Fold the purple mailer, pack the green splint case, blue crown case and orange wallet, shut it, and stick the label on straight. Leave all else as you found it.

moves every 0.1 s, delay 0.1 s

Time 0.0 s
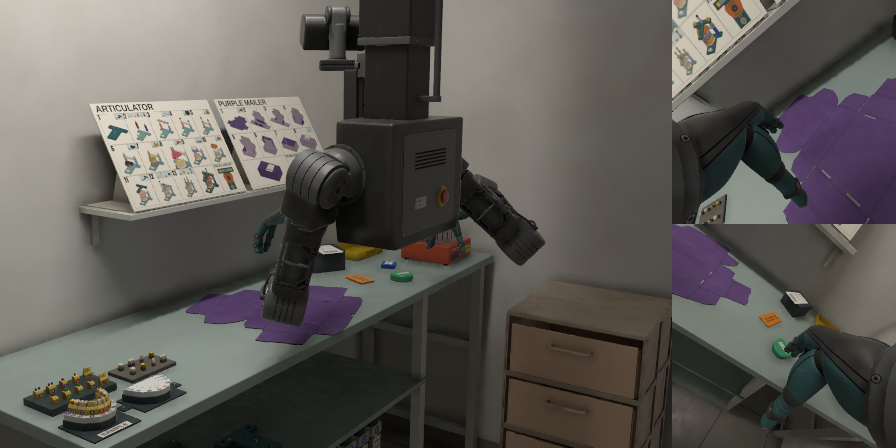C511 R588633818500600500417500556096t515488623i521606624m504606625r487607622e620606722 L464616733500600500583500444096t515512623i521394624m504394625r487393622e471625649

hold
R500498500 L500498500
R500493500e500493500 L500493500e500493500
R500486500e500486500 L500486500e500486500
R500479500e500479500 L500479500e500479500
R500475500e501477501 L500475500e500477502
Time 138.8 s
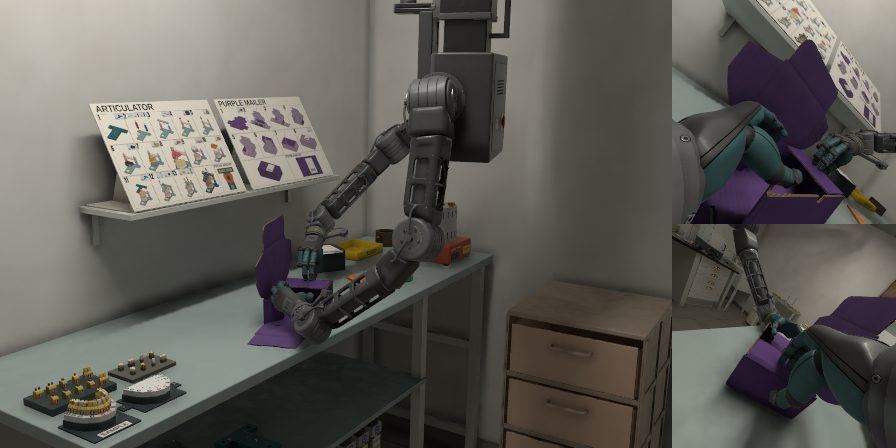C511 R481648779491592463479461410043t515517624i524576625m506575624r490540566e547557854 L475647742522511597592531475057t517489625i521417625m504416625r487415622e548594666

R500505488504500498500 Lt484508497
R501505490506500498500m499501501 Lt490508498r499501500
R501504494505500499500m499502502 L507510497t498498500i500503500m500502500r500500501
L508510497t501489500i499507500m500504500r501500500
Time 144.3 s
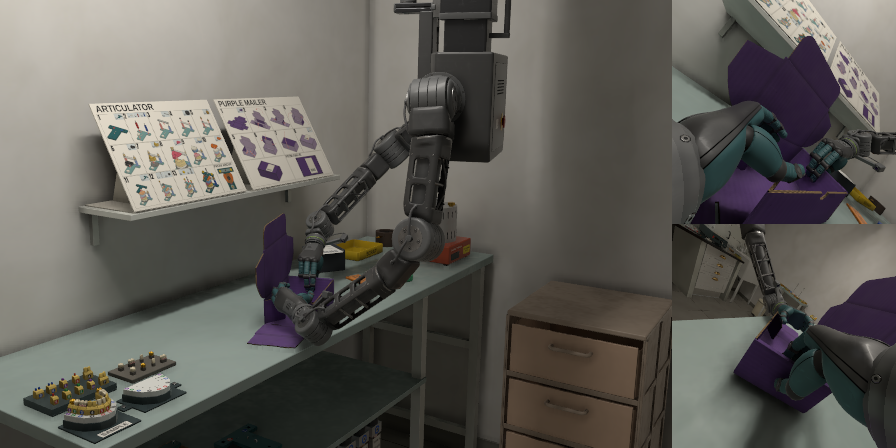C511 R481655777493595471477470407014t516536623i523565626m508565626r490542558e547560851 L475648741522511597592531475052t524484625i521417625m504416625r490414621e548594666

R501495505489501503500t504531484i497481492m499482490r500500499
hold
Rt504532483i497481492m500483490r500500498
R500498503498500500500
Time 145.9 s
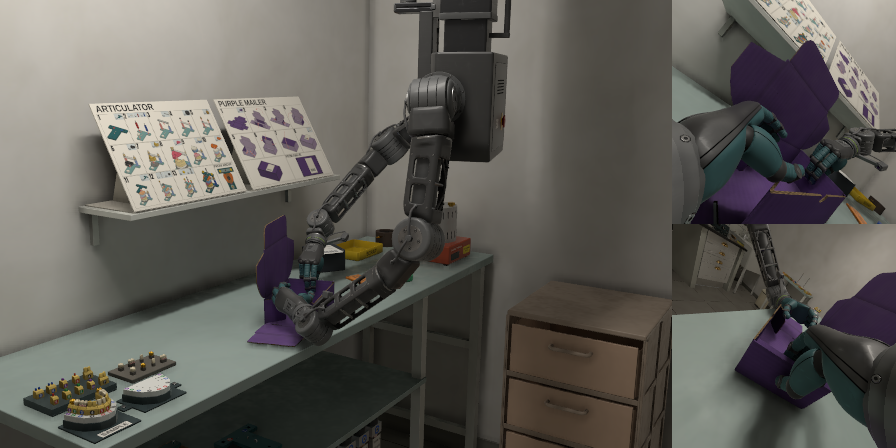C511 R482656779494598479476478405006t516540622i523561625m507562625r490543553e544556851 L475648742522511597592531475052t524484625i521417625m504416625r490415621e548593667

R503515504t503522489i498486495
R503515505
R503515504t503525487i497485494m499486493 L505509498
Rt503526486i498484494m499485493
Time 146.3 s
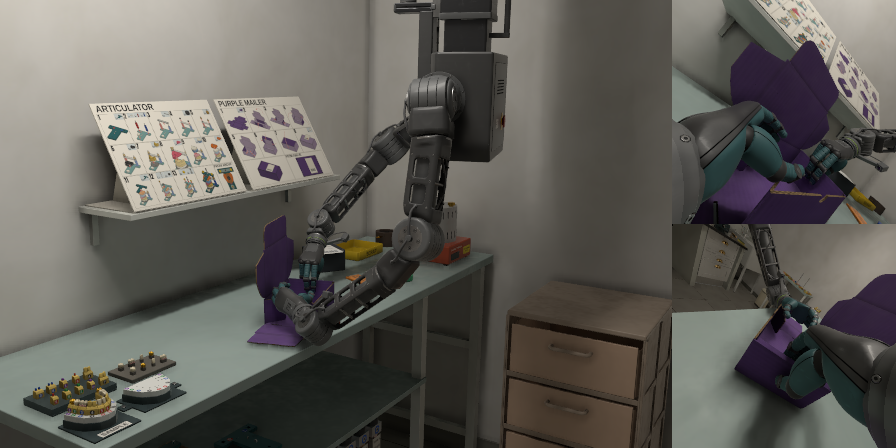C511 R482656779492597479476478405006t516540622i523562625m506562624r490543553e544556851 L475648742522511597592531475052t524484625i521417625m504416625r490415621e548593667

Rt503528485i498481493m499482492
L505509497
hold
Rt503526486i496482493m498483492
Rt502525488i496483494m498484493
Rt502520491i497487495m498488494r500500501
R504508503502500494500t501508497i500495498m499495498
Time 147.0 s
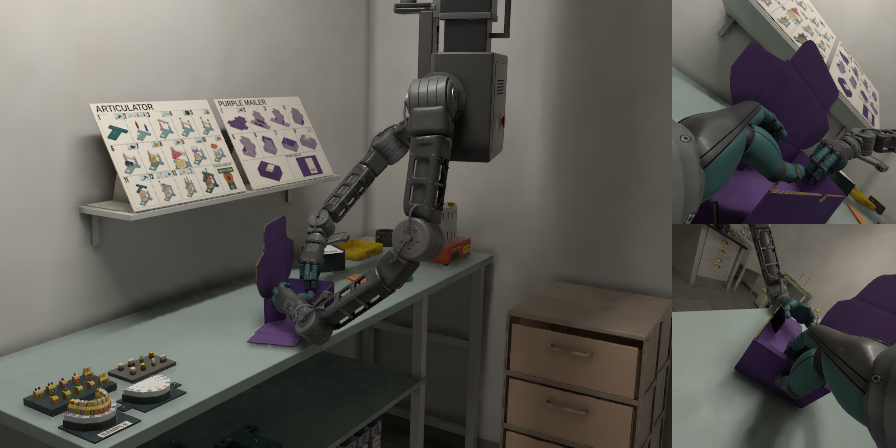C511 R481656779492597479476478405006t517541622i524562625m507562625r489543553e544557851 L475648742522511597592531475052t524484625i521417625m504416625r490415621e548594667

R505501501503500492500t500499500i501501500m500501500r500500501
R504497499504499493500t500497500i501503500m501502500r500501500
R503494496505499495500t500495500i500504500m501504500r500501500
R502496494508499496500t500488501i499505499m500505499r500498505
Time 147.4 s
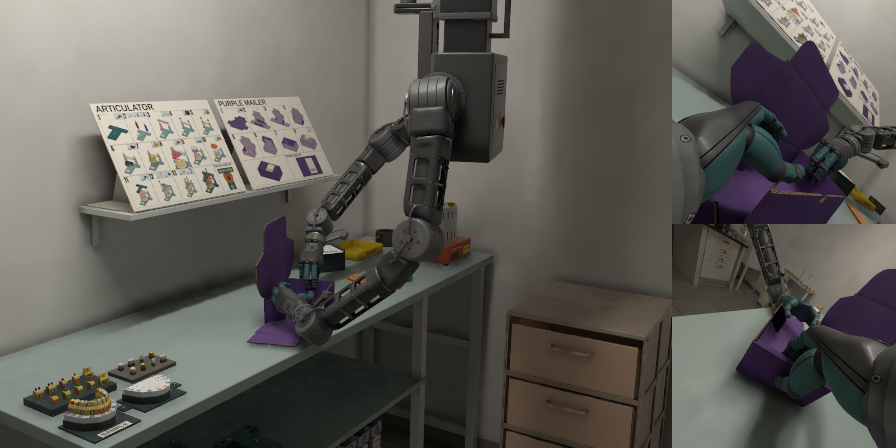C511 R482656779497598482475482405010t516540622i525565625m507565626r489543553e541554851 L475648742522511597592531475052t524484625i521417625m504416625r490415621e548594666

R500499494511500496500t499489502i499504500m499504500r501496506
R500503496511500496500i499501500m499501500r501498508
R501505498508500497500t499496501r500500507
Rr500500505
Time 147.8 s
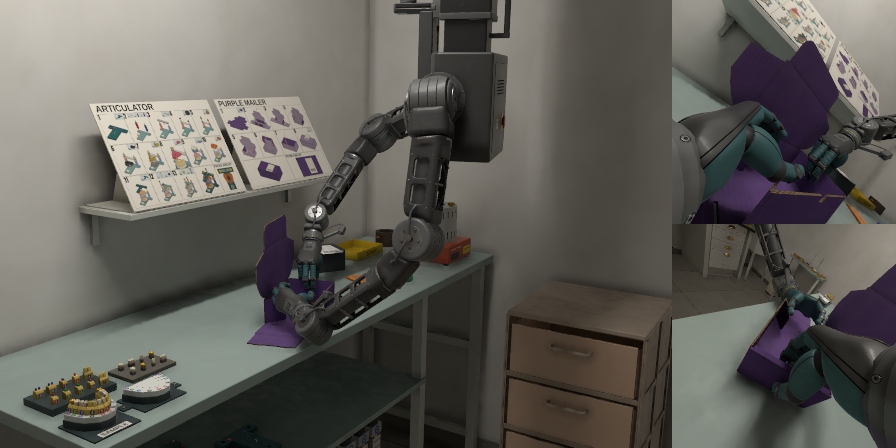C511 R482655777502600495475495403026t516528624i524569625m507569625r490540559e533545846 L475648742522511597592531475052t524484625i521417625m504416625r490415621e548594667

Rr500500504
hold
Rr500500503
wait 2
L505508497
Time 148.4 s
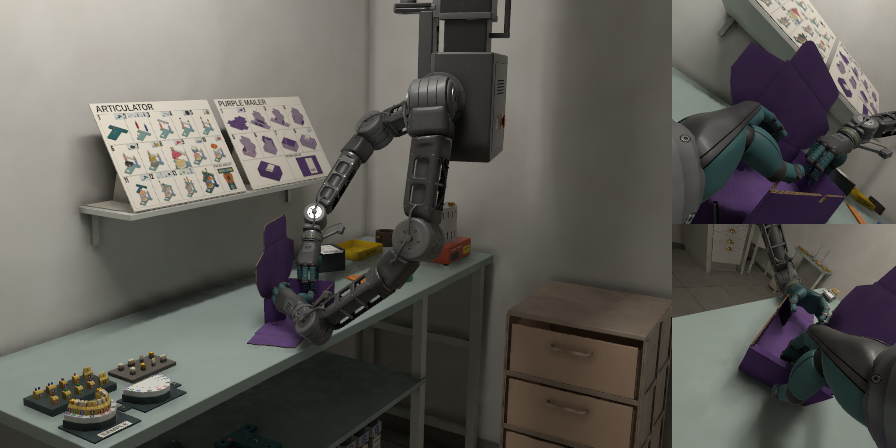C511 R482655777503600498475499403027t515527624i524568625m507568625r490540566e531544844 L475648742522511597592531475052t524484625i521417625m504416625r490415621e548594667

L505507497
Rr500501502
L505507497
hold
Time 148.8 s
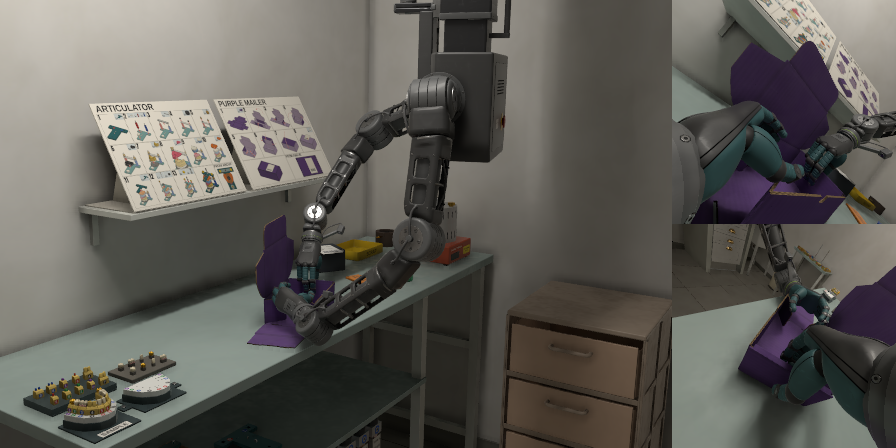C511 R482655777503600498475499403027t515527624i524568625m507568625r490540566e531544845 L476648742522511597592531475052t523484625i521417625m504416625r490415621e548594666

hold
hold
R502503499498500500500r499500501
R502505500494500502500
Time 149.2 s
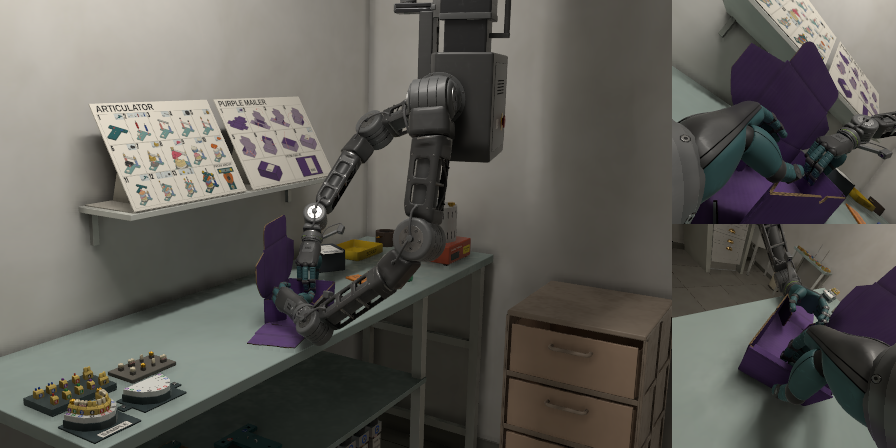C511 R482655777502600498475498403027t515527624i524568625m507568625r490540566e531544845 L476648741522511597592531476052t523484625i521417625m504416625r490415621e548594666

R502507501491500504500
R502509502490500505500r500500501
R502510502490501504500 L504507498
R502512503492501502500
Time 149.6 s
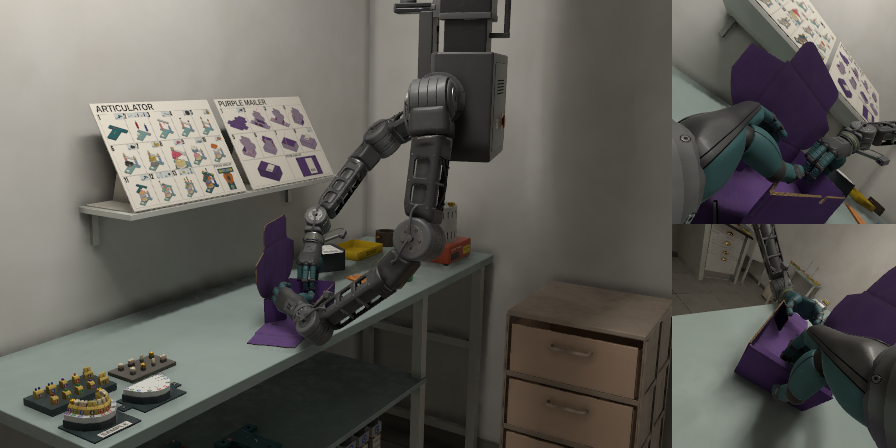C511 R481656777496599486476486404027t515527624i524568625m507568625r489541565e537551848 L476648741522510597592531476052t523484625i521417625m504416625r490415621e548593666

R503512504495501501500
R503513504
Rt500499500r501499505
R503513505r501498506
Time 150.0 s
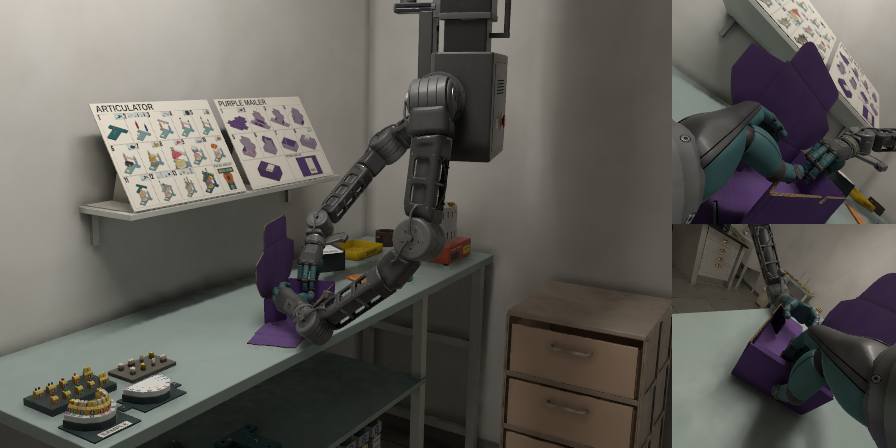C511 R481656776492598480476479405027t515526624i524568625m507568625r489541562e542556849 L476648741522510597592531476052t523484625i521417625m504416625r490415621e548593666

R503514505r501498507
hold
Rr500498508
Rt500501500r500498509
hold
Rr500499510 L505506498
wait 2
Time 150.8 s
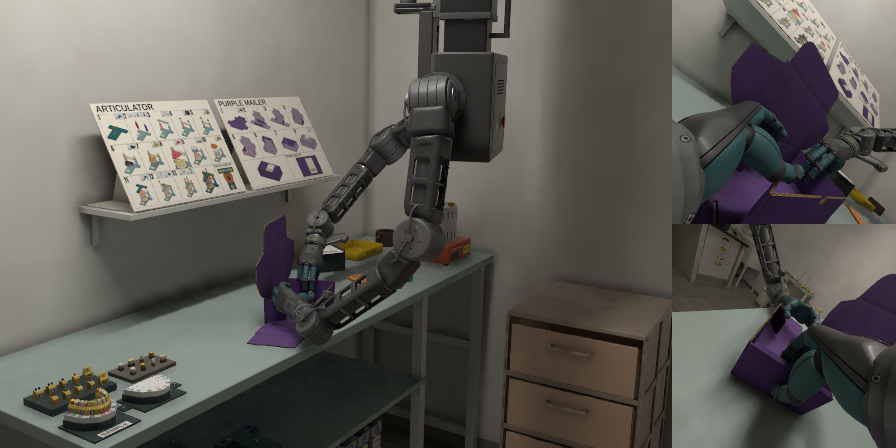C511 R481656776491598481477479405028t515525624i524568625m507568625r490540563e542556849 L476648741522511597592531476053t523484625i521417625m504416625r490415621e548594666

Rr500500510
R504513505r499500511
R504503504502501493500
R505493503506501490500
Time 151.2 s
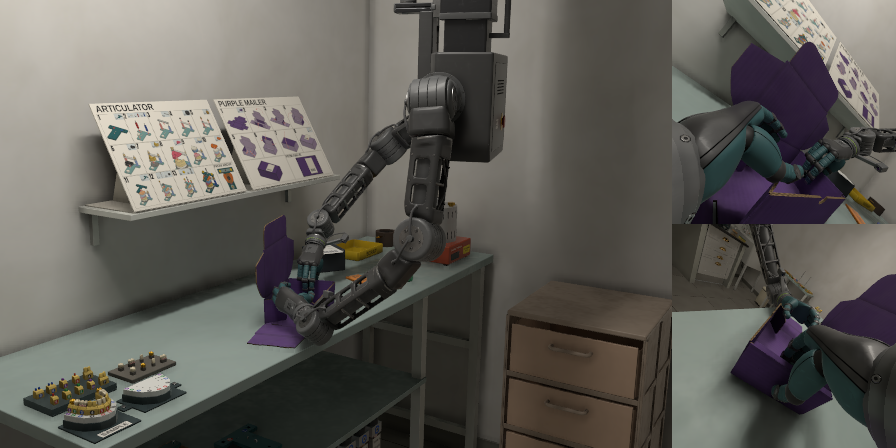C511 R481656776491598481476479405028t515526624i524568625m507568625r490540565e543556850 L476648741522510597592531476052t522484625i521417625m504416625r489415621e548594666

R505494500511500489500r500500508
R503499498515500491500
R501502499512500495500r500500495
Rr500502496
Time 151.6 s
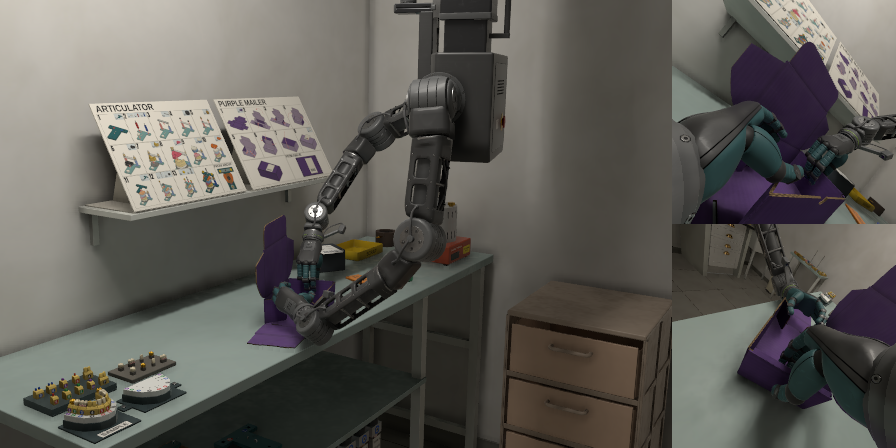C511 R482654777502600494474495403027t515526624i524568625m507568625r490539573e533545846 L476648741522510597592531476053t522485625i521417625m504416625r489414621e549594666

Rr500501494 L504507498
hold
hold
Rr500500499
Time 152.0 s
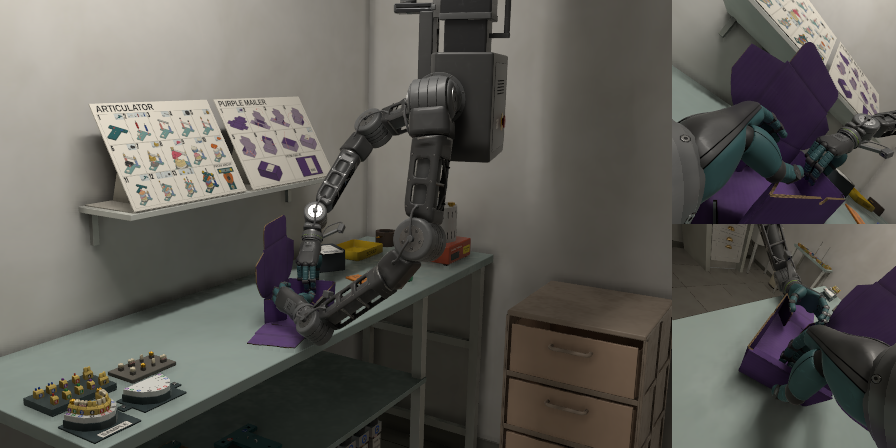C511 R482655777503600499474500403027t515526624i524568625m507568625r490540567e530542844 L476648741522510597592531476053t522485625i521417625m504416625r489414621e548594666

Rt500507500i500493500m499492500
R499500498501499502500t500511500i500489500m499488500
R497500496501499503500t500509500i500491500m500492500
Rt501512497i499495499m500495498r500500498
R500500498500500501500t503527489i498490496m499489494r500500497
